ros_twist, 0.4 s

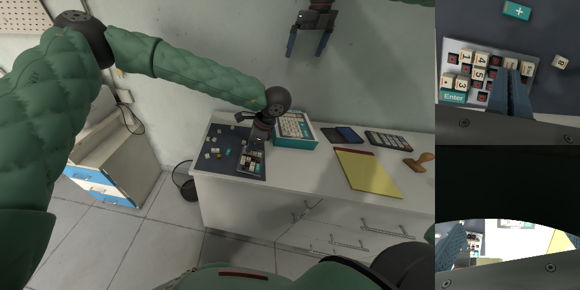R 741 -406 326, 0 0 -100, 0 -100 0, 110. L 525 -179 55, 8 19 -98, 92 -40 0, 3. Camera 143 -14 466, 71 -7 -70, -11 -99 0

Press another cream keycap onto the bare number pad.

right_twist: {linear: {x: -0.002, y: 0.001, z: 0.002}, angular: {x: 0.00, y: 0.00, z: 0.00}}
right_gripper: {position: 0.110}
left_twist: {linear: {x: -0.001, y: 0.003, z: -0.046}, angular: {x: 0.00, y: 0.00, z: 0.00}}
left_gripper: {position: 0.007}
